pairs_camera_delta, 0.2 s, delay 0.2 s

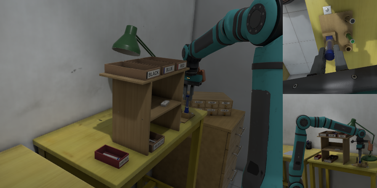R 234 19 1137, -4 96 29, -86 -18 47, 18. Camera 451, 4 -96 -29

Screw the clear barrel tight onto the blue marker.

position x=+0 y=+0 z=+0 rotation rx=-2.9 ry=+58.9 rz=+18.0 grip=-6
